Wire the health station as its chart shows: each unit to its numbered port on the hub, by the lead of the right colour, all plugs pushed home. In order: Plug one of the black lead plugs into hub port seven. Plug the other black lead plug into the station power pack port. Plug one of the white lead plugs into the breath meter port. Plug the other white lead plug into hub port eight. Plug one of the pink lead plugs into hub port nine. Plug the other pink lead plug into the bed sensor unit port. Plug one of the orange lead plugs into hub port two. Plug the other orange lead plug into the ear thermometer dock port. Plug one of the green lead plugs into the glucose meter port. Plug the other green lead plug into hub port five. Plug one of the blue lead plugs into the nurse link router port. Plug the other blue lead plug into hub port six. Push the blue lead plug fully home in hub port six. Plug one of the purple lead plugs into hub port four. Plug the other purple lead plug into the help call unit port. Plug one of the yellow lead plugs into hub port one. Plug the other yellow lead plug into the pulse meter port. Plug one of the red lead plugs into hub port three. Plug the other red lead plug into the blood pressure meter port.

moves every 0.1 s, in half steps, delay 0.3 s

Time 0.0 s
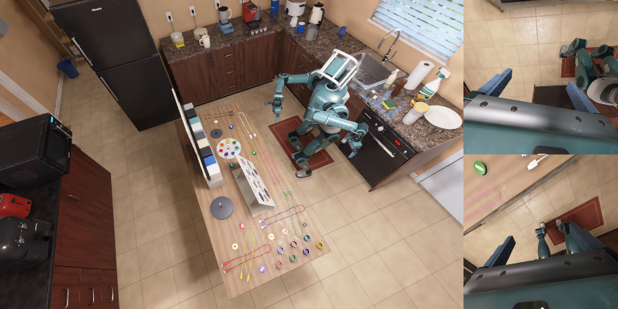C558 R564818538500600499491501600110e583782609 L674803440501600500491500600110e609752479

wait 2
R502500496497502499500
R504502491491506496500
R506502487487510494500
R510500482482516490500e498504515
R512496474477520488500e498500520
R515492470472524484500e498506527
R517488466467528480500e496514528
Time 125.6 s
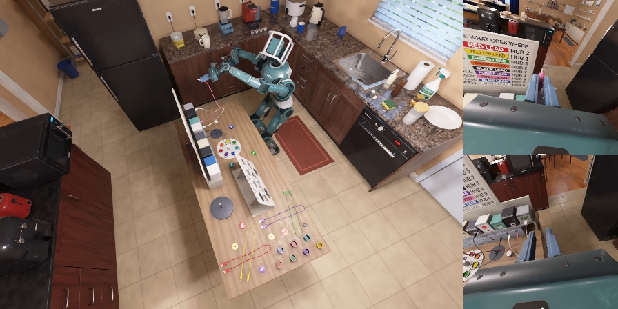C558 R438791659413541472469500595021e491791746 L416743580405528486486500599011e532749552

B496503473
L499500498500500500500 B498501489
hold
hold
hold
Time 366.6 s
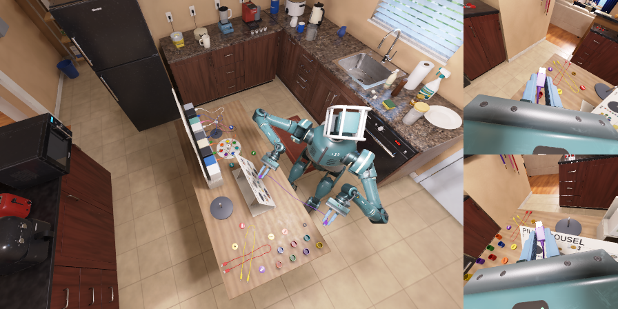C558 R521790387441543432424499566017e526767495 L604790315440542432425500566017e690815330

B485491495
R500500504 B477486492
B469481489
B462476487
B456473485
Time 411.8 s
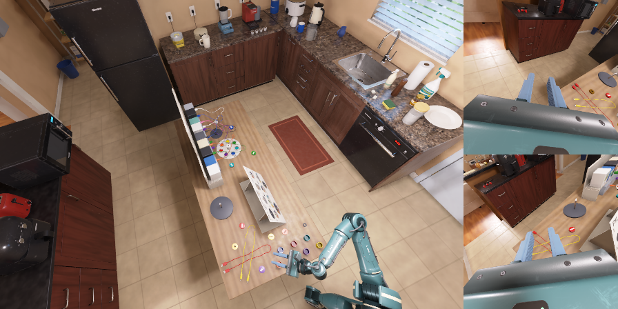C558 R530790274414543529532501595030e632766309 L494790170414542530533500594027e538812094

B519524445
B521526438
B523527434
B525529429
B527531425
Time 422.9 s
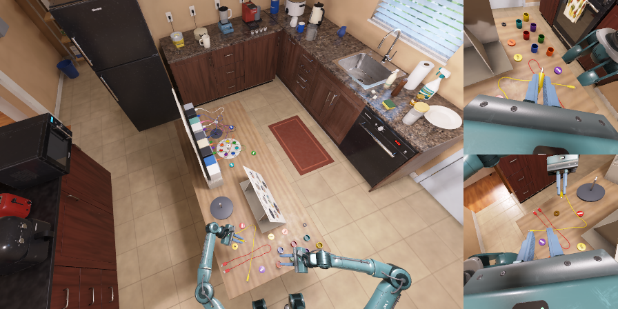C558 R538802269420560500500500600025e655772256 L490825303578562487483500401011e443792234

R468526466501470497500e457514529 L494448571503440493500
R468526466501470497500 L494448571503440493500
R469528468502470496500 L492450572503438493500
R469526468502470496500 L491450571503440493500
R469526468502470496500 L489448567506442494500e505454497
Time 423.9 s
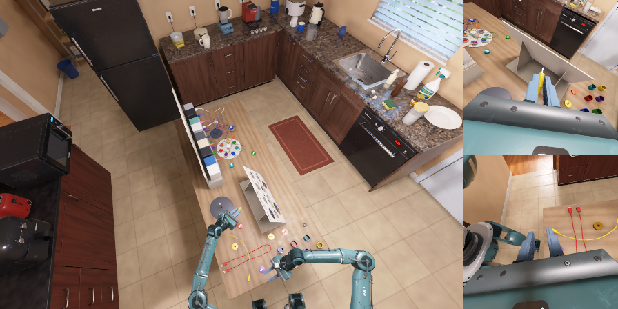C558 R520817250439567458443500582025e627783271 L487797341550550571582500442011e441774230

R449550451506448494500 L496492509
R449556458507450496500 L499498503501496502500
R454564479506458499500e405532485
R462574499506468499500e419534482 L503500501500500500500
R473582526504480500500e440542482
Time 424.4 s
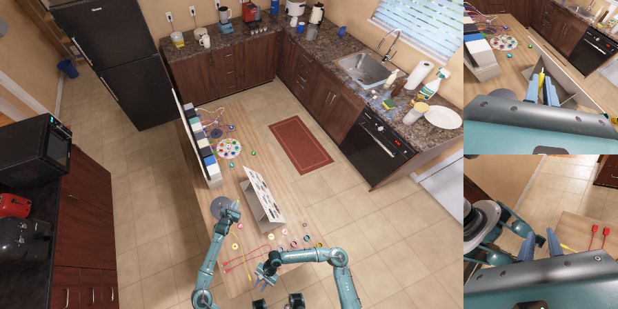C558 R507830237467572439412500548025e597791273 L485792348534548581592500461011e445767231

R481588546503488501500e459548483 L500500500
R488592557e466550483
R491588559e471546483
R494566548
R497540530
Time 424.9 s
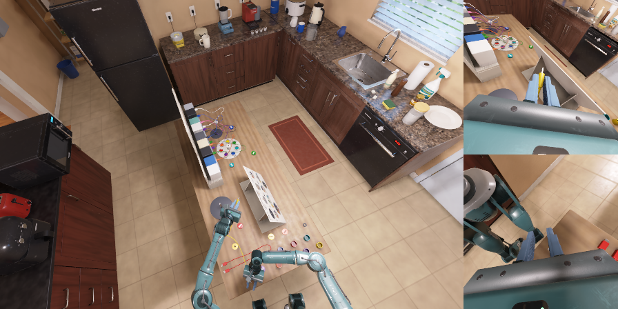C558 R498852242482574435404500526025e581803267 L485792348534548581592500461011e445767231

R497518514
hold
hold
hold
hold
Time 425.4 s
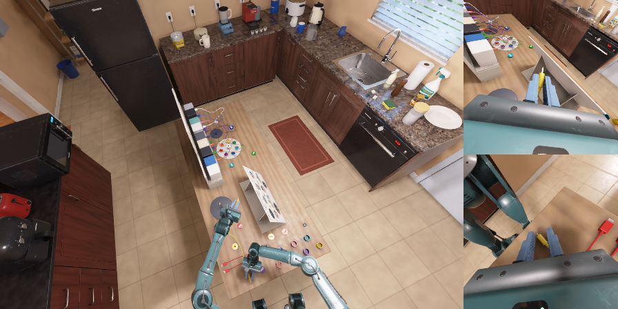C558 R497864251482574435404500527025e577809264 L485792348534548581592500461011e445767231

hold
hold
R498500501
hold
hold
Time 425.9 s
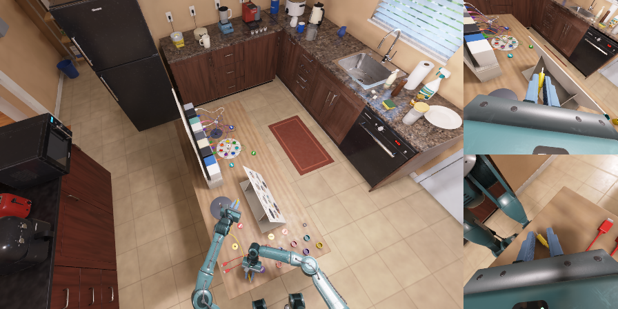C558 R497864251482574435404500527025e577809265 L485792348534548581592500461011e445767231

hold
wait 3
Le494518501
Le490534506
L500504500e491540508
Le492540507
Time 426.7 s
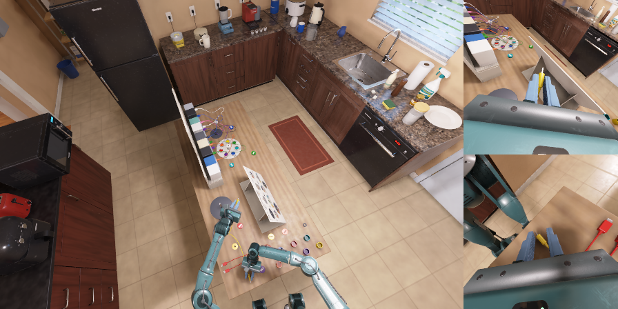C558 R497864251482574435404500527025e577809264 L486792348534548581592500461011e445769232

Le496536509
Le497534507
Le499536505
Le502540511
hold
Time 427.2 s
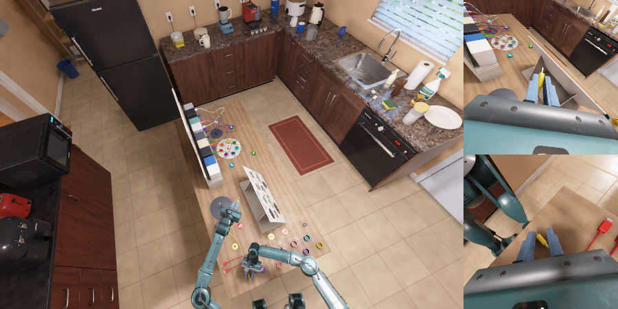C558 R497864251482574436404500527025e577809264 L485792348534548581592500461011e443779233

hold
Le501510502
hold
hold
hold
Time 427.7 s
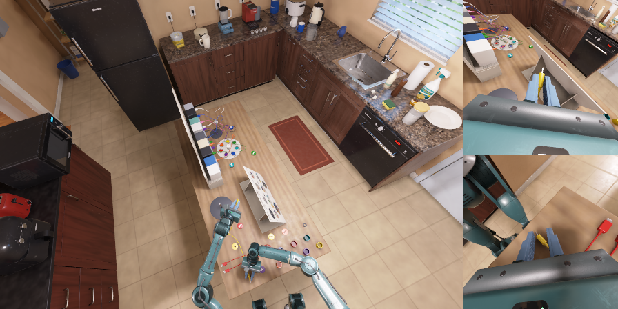C558 R497864251482574436404500527025e577809264 L485792348533548581592500462011e443785235

R501496497500500500517
R505484478500498500500 L502500499
R511468456500494500500
R517446431500492500500e525466518 L503498498
R520438420499490498500
R514468457499492498500 L501500497
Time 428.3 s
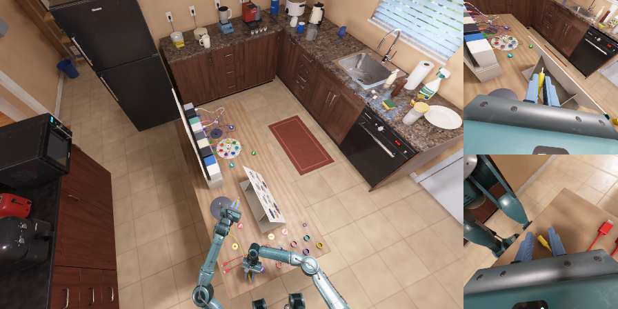C558 R498862248483574435403500526039e580807266 L486792348534548581592500462011e443785235

R502506508500496500500 L499502498499500498500
R493540554500498500500
R488556577
R491548566
R495532543
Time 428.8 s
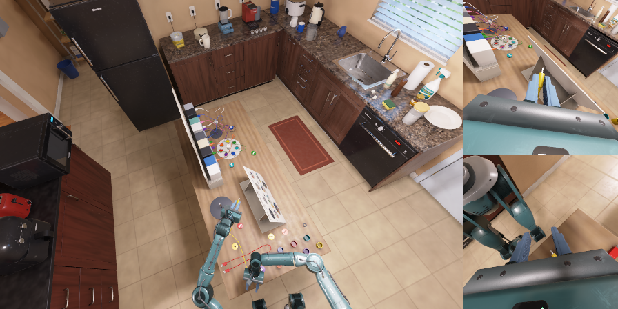C558 R500855239487575435402500520042e581805267 L486792348534548581592500462011e443786235

R496516521
R499506505
hold
R500500500500500500500
Re498490501
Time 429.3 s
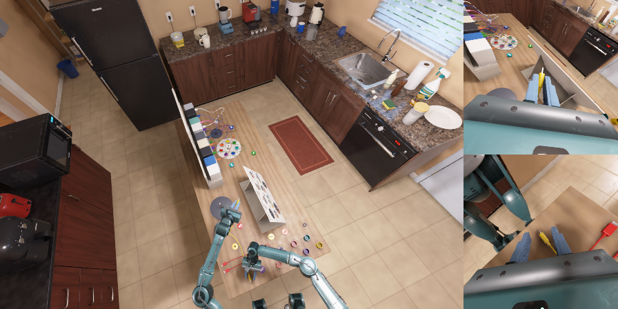C558 R498864252487574434402500519042e575809263 L486792348534548581592500462011e443786235

hold
hold
R499512498
R498526497500498500500
R498536497
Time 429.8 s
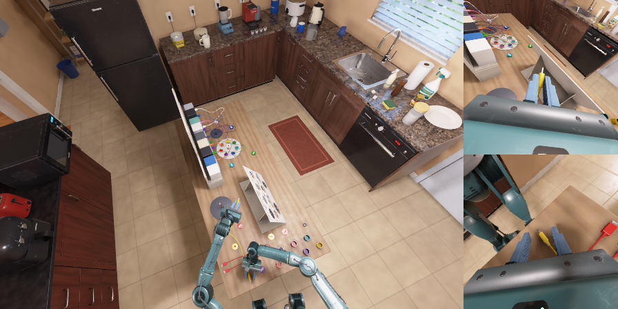C558 R498864252487574434402500519042e575808264 L486792348534548581592500462011e443786235

R500542496
R500538496
R499528498
R500518500
R500510500
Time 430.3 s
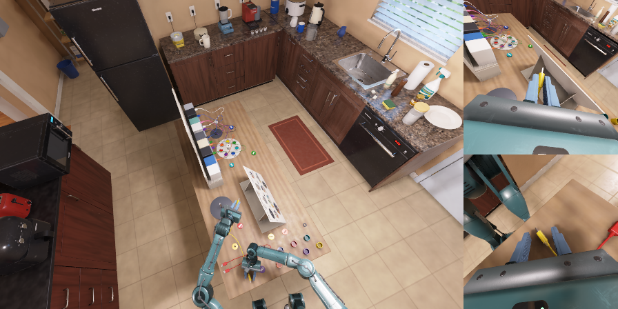C558 R498873251488574434402500518042e573814261 L486792348534548581592500462011e443786235

hold
hold
hold
R501504502500498500460
R500502504
R500502504
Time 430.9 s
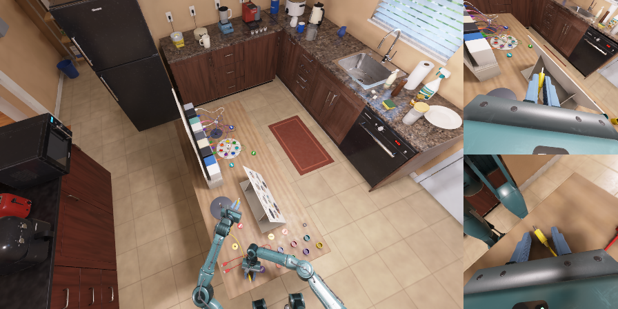C558 R498876251488574434402500518041e572815260 L486792347534548581592500461011e443786235

hold
hold
hold
hold
hold
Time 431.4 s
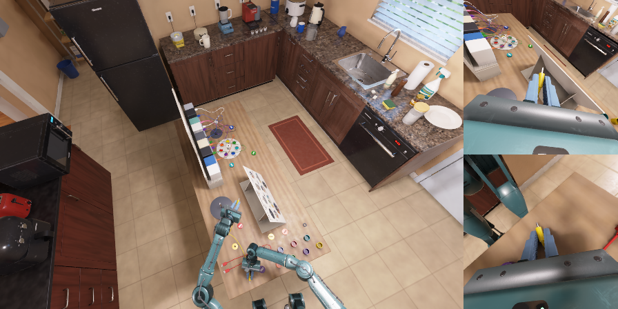C558 R498876251488574434402500517011e571815260 L486792348534548581592500462011e443786235

hold
hold
hold
hold
R501468497 L500498500501500502500
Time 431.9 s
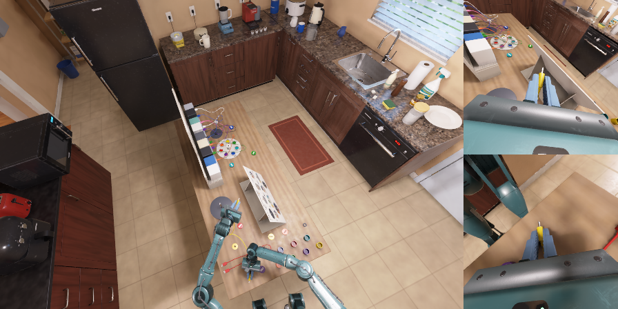C558 R498876251488574434402500517011e571815260 L486792348534548581592500462011e443786235

R501432495e519460524 L500496500
R502406485e525442529 L500484493500498500500
R505392469499500498500 L499472487500496500500
R506386459 L498464485500494500500
R506386456e526442517 L500462484500494500500
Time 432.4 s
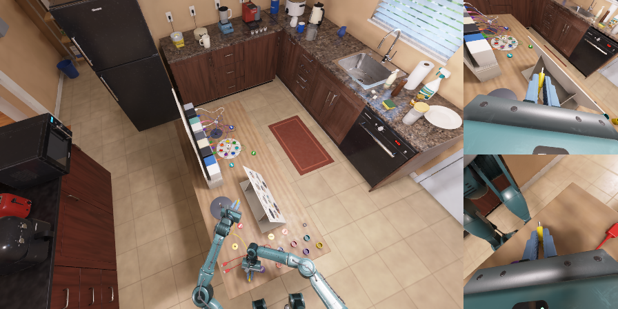C558 R498863250488574434402500518011e575807264 L486791347533548581593500462011e443785234

R507388458498502501500e523438514 L499462482500496500500
R509394462497506499500 L498464480502496499500
R516404472497512499500 L498472480502494499500
R521416485496518500500 L499476479500492500500
R529432501494526501500e562464514 L500484477500492500500e488484484
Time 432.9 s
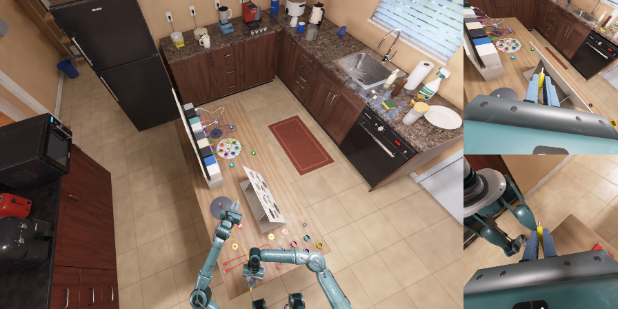C558 R501832238487574434402500520011e583791269 L485781342529548583594500467011e441780232

R534444514494534501500 L499492475500492500500e485486479
R543456528495544503500 L497500472500492500500
R548468541493550504500 L497504472500492500500
R553476552493554504500 L497508472502492499500
R556480557493558504500e618486487 L497512469502490499500
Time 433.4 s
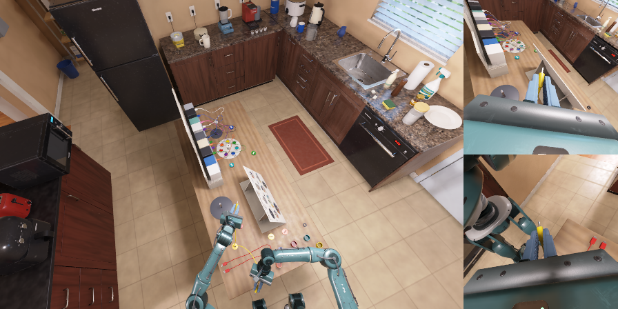C558 R509814240467572439412500548011e603782273 L485777335523547585597500474011e438777227

R557482559494560506500e623482475 L496514467500490500500
R560482560495560508500e616482464 L497512469500490500500
R561482561497558507500e605482457 L497512469500490500500
R559484562497558507500e596480451 L497512469500490500500
R559484562498558508500 L497512469500492500500
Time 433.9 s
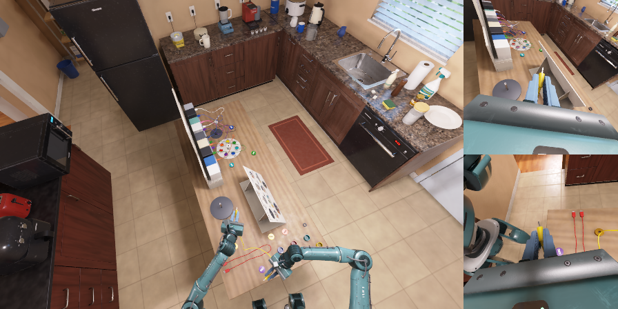C558 R525808255434565463451500587011e635778268 L484780327515546588599500483011e433778221

R562482563500560507500 L496512470500490500500
R564480564500560507500 L497512469501490502500
R566480563500560507500 L496512467501490502500
R567482565501560509500e550474439 L496512467500490500500
R567482565502560508500e540478446 L496512470502490499500
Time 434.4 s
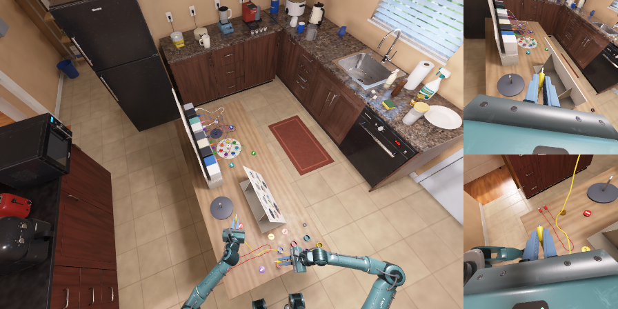C558 R542803273419559504505500600011e659773253 L483783318506545589600501493011e430779216

R569482563503560505500 L497512469502490499500
R572482564503562505500 L497512469500490500500
R573482563506562506500 L496512470500490500500
R573484563506560506500 L496512470500490500500
R575482562506560506500 L497512469500490500500
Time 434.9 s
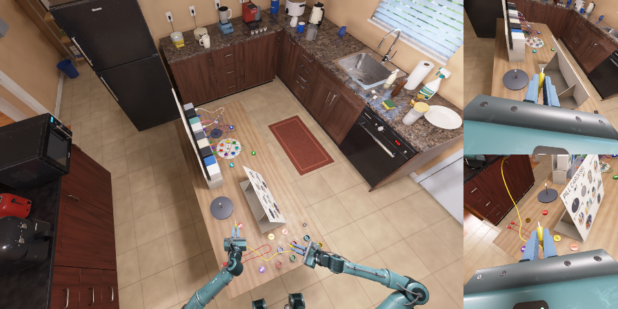C558 R561798291431553550559500581011e670770239 L482786309497543590600500503011e428780212

R577482561507560503500 L497512469500492500500
R575482558508560502500e490488511 L496510470501492502500
R569484552508554502500e484480512 L497510472501492502500
R552488539505540501500 L496508479500492500500
R533494524503526501500 L497506488
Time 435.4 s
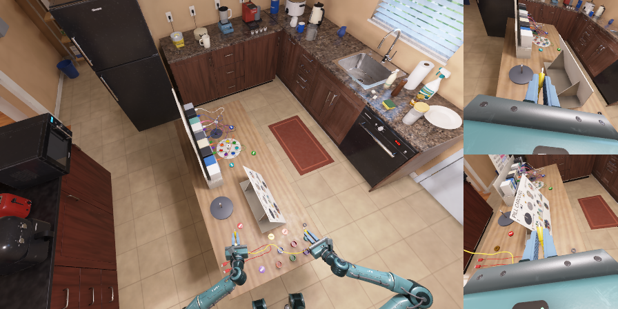C558 R581793308467545583593501536011e671770238 L481789300490543590599501511011e426781209

R516498511502514499500 L501502495500498500500
hold
R500500500 L500500500
hold
hold
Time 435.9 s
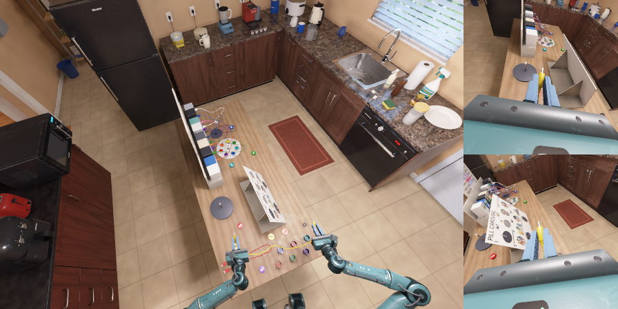C558 R589791314486542590599501515011e668768240 L481790297486542589599501515011e426782209

hold
hold
hold
hold
hold
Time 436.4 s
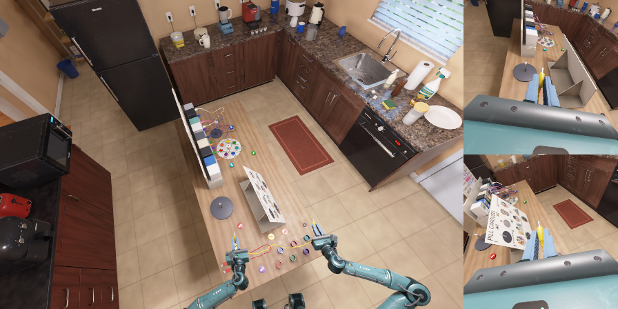C558 R589791314486542590599500515011e668768240 L481790297486542589599501515011e426782209

hold
hold
hold
hold
hold
